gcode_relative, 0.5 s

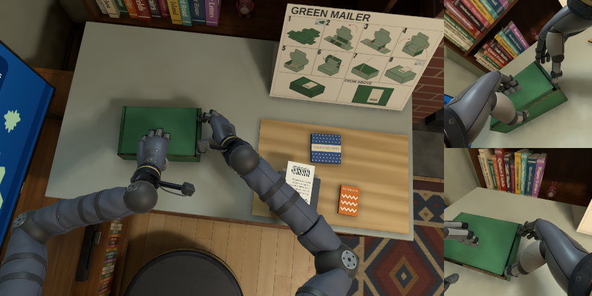R 617 -33 250, -6 57 -82, 100 3 -5, 83, tips 15 -2 125, 21 96 125, 4 96 125, -13 96 121, -28 97 106. L 554 57 269, 22 2 -98, -97 -7 -22, 50, tips 15 -15 124, 21 -79 126, 4 -79 125, -13 -80 122, -27 -81 109. Base. Camera 351 -127 1214, 24 3 -97, 11 -99 0

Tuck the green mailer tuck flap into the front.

T1 G91 G1 X-0.3 Y0.9 Z-16.2 A0.0 B0.0 C0.0 S82.8
T2 G91 G1 X10.0 Y-16.1 Z-7.6 A0.4 B-7.2 C0.5 S49.7
